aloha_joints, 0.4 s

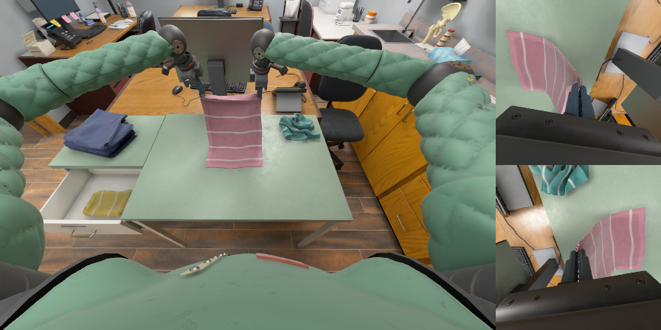R joints 85 33 -86 101 73 -87 -22, 828 -52 1087, 24 0 -97, -97 0 -24, 4. L joints 82 49 -80 104 81 -77 -38, 834 205 1099, 24 -21 -95, 97 -1 24, 3. Torso joints 762. Base. Head 0 54. Camera 138 2 1510, 57 0 -82, 0 -100 0
[1.425, 0.857, -1.389, 1.810, 1.416, -1.340, -0.657, 0.02, 1.491, 0.568, -1.495, 1.762, 1.273, -1.521, -0.377, 0.04, 0.762, 0.000, 0.000, 0.000, -0.002, 0.949]

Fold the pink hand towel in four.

[1.392, 0.795, -1.400, 1.677, 1.392, -1.301, -0.730, 0.00, 1.463, 0.528, -1.515, 1.635, 1.244, -1.463, -0.451, 0.00, 0.760, 0.000, 0.000, 0.000, -0.002, 0.949]
